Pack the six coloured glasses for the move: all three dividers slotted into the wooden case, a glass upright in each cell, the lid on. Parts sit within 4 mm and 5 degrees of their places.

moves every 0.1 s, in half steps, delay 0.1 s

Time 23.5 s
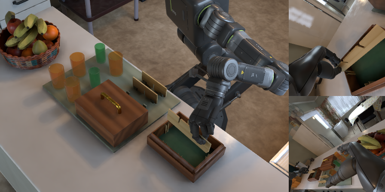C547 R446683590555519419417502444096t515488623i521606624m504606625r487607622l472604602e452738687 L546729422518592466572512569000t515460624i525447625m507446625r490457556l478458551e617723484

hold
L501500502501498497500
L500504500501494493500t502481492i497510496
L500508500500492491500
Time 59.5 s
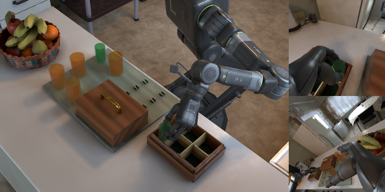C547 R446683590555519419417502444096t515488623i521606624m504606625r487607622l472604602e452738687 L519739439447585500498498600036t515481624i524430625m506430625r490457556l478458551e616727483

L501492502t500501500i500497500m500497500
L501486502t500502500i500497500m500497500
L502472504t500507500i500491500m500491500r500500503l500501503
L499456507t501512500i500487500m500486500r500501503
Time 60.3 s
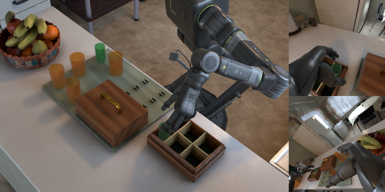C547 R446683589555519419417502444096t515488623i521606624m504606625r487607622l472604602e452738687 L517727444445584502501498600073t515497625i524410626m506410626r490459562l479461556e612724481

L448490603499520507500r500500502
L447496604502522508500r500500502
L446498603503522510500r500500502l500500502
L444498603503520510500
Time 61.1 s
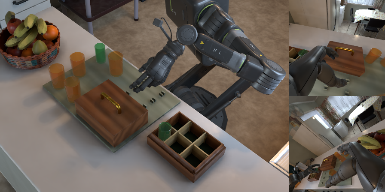C547 R446683590555519419417501444096t515488623i521606624m504606625r487607622l472604602e452738688 L494724484439577519528499596075t515498625i524409626m506408626r490460566l479461559e602714477

L446498603503520510500e443450493
L446498603504520507500
L447500600504518507500
L449504596504518507500
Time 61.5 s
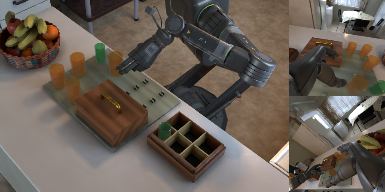C547 R446683590555519419417502444096t515488623i521606624m504606625r487607622l472604602e452738687 L483724505438573529541500591075t515498625i524409626m506408626r490460566l479461559e590703475

L463514574503512505500
L478520546502508504500
L491516522
hold
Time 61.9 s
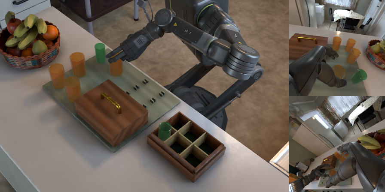C547 R446683590555519419417502444096t515488623i521606624m504606625r487607622l472604602e452738687 L474727521438570535549500587075t515498625i524409626m506408626r490460566l479461559e577697475

L503498501
hold
hold
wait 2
L502498499
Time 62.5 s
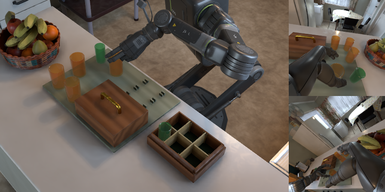C547 R446683590555519419417502444096t515488623i521606624m504606625r487607622l472604602e452738687 L474728522438570536550500587075t515498625i524409626m506408626r490460566l479461559e576697475

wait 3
L504510498t500496500i500504500m500505500
L505522497e504508498
L504532498t500496500i500504500m500505500e504508496
L503534501t500496500i500504500m500505500
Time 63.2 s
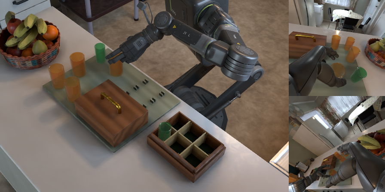C547 R446683590555519419417502444096t515488623i521606624m504606625r487607622l472604602e452738687 L474730521438570536550500587069t515496625i524412626m506412626r490460566l479461559e577698475

L501530502t500496500i500504500m500505500
L503522501t500496500i500504500m500505500
L503510501t500496500i500505500m500505500
Lt500496500i500505500m500506500
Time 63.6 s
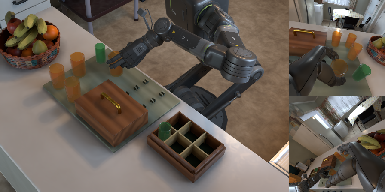C547 R446683590555519419417502444096t515488623i521606624m504606625r487607622l472604602e452738687 L474736521438570536550500587060t515491625i524416626m506417626r490460566l479461559e576700475

Lt500496500i500505500m500506500
Lt500496500i500505500m500501500
Lt500501500i500505500
Lt500498500i500502500m500503499
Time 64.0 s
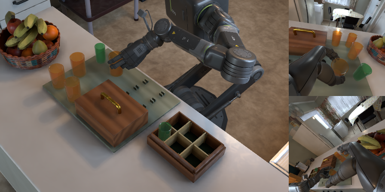C547 R446683590555519419417502444096t515488623i521606624m504606625r487607622l472604602e452738687 L474737521438570536550500587052t515488625i524422626m506421626r490460566l479461559e576700474

Lt500490499i499504499m500507498r500500498l500500499
Lt501483498i499507499m500509498r500500497l500500497
Lt501481498i499508499r500500497
L503490501t501481498i499509499m500510498r500500497l501500497
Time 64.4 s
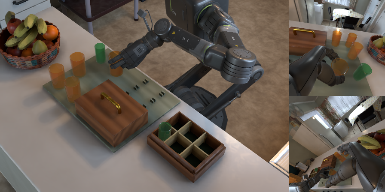C547 R446683590555519419417502444096t515488623i521606624m504606625r487607622l472604602e452738687 L474737521438570536550500587049t515487624i524423625m507423625r490460564l479460557e576700474

L503472501r500500497
L507450492499498503500r500500497l501499498
L515434477499494503500t502481497r500500497l500500498
L530436452500490500500
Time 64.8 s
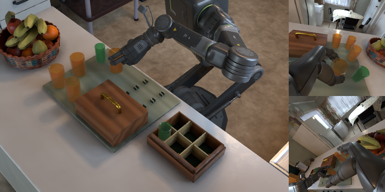C547 R446683590555519419417502444096t515488623i521606624m504606625r487607622l472604602e452738687 L475731520437569535549500587049t515487625i524423626m507423625r490460560l479460555e577699475

L545448429500486500500r500499497l500500498e572524502
L556466414500484500500e582540504
L560478408500482500500e581550507
L559484406500480500500t502482497r500499499l500499499
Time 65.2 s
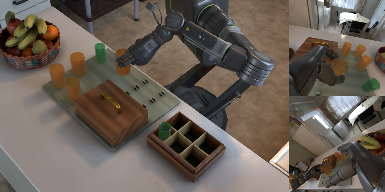C547 R446683590555519419417502444096t515488623i521606624m504606625r487607622l472604602e452738687 L484721505434569529540500591049t515487625i524423626m507423625r490459557l479460552e591703475

L557488407500480500500
L557486407500480500500
L558486409500480500500r499499499l500499499
L558484409500478500500
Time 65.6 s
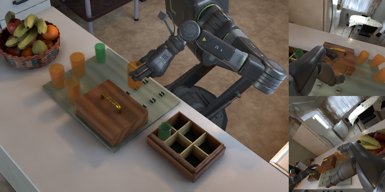C547 R446683590555519419417502444096t515488623i521606624m504606625r487607622l472604602e452738687 L495719486431569520528500596049t515487624i524423626m507423625r490459557l478459552e604715478

L556484410498478501500
L556484410498478501500
L558486409500478500500e523536515
L558486409500480500500e517532512
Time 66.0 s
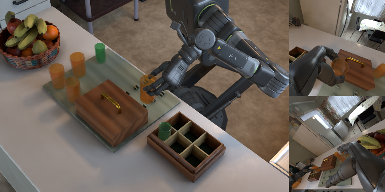C547 R446683590555519419417502444096t515488623i521606624m504606625r487607622l472604602e452738687 L507717466428569509513500599049t515487624i524423626m507423625r490458556l478458551e612723481

L556484410500480500500e513526509
L556484410499480498500
L557484412497480499500
L555488413498482501500
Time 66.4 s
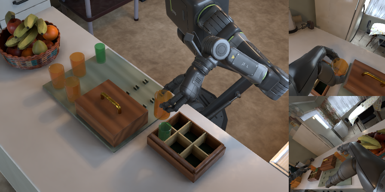C547 R446683589555519419417502444096t515488623i521606624m504606625r487607622l472604602e452738687 L518714447428570500499500600049t515487624i524423626m507423625r490458556l478458551e615728483

L554490411500482500500
L545498424500486500500
L532508448498490501500e502514504
L519514475e502516504
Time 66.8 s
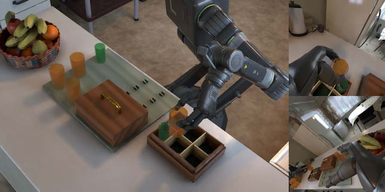C547 R446683589555519419417502444096t515488623i521606624m504606625r487607622l472604602e452738687 L528714430428569492489500599049t515487624i524423626m507423625r490458556l478458551e617729484

L507506492
L501500502
hold
hold
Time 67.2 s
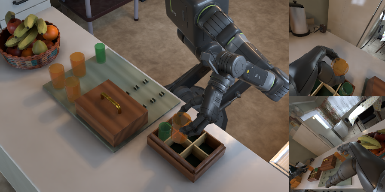C547 R446683589555519419417502444096t515488623i521606624m504606625r487607622l472604602e452738687 L530716428428569491487500599049t515487624i524423626m507423625r490458556l478458551e617732485

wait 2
L500496504
L498494505
hold
L500496504
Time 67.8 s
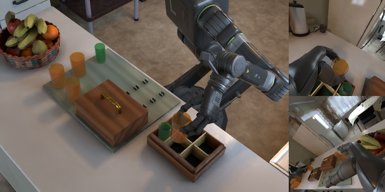C547 R446683589555519419417502444096t515488623i521606624m504606625r487607622l472604602e452738687 L530716428428569491487500599049t515487624i524423626m507423625r490458556l478458551e617732485

hold
hold
L501508502502500499500
L501524502504500498500
L501542502
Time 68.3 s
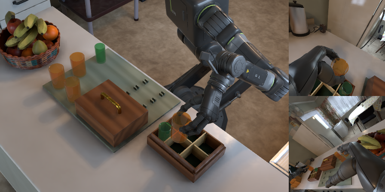C547 R446683589555519419417502444096t515488623i521606624m504606625r487607622l472604602e452738687 L530716428428569491487500599049t515487624i524423626m507423625r490458556l478458551e618732485

L501552502
L502556504
L502556504
L502550504e512520514
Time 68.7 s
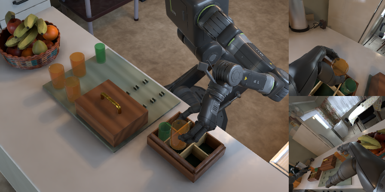C547 R446683589555519419417502444096t515488623i521606624m504606625r487607622l472604602e452738687 L530727428429570492487499599049t515487624i524423626m507423625r490458556l478458551e621735488

L501544502e508520512
L499528503
L501518502
L501506502
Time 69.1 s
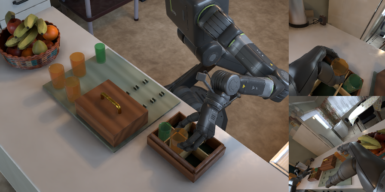C547 R446683589555519419417502444096t515488623i521606624m504606625r487607622l472604602e452738687 L530736428429570492487499599049t515487624i523423626m507423625r490458556l478458551e623739491

hold
L500498504
hold
hold
Lt500491499i500505499m499505499
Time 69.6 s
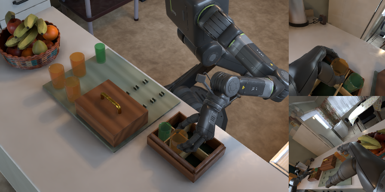C547 R446683589555519419417502444096t515488623i521606624m504606625r487607622l472604602e452738687 L530738428429570492487499599049t515487624i524423626m507423625r490458556l478458551e624739491

L501496502t499500500i499500500m500501500
L501494502t500501500i500499500m500499500
Lt500501500i500498500m500498500
L499492503t500501500i500498500m500497500
L499486503t500502500i500497500m500497500
L501474502t500508500i500491500m500491500r500500503l500501503
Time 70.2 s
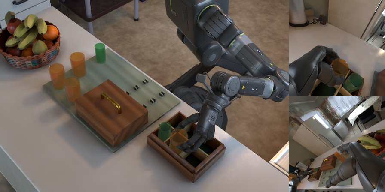C547 R446683590555519419417502444096t515488623i521606624m504606625r487607622l472604602e452738687 L530737428429570492487499599054t515490624i524421626m507421626r490458556l478458551e624739491

L499458503t500506500i500491500r500501504
L491436513499504498500t500503500r500502508l501502506
L479424530499508498500l500501503
L464438558499514498500l500500503
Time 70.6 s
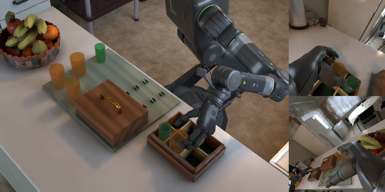C547 R446683589555519419417502444096t515488623i521606624m504606625r487607622l472604602e452738687 L529730429429570492488499599068t515496624i523412626m507412626r490459561l478460555e622736489

L450462580499516498500r500500502l500500502e481484485
L442486591500518500500r500500502e480488487
L438494595500520500500e485484487
L438504595499522498500l501500501e485478487
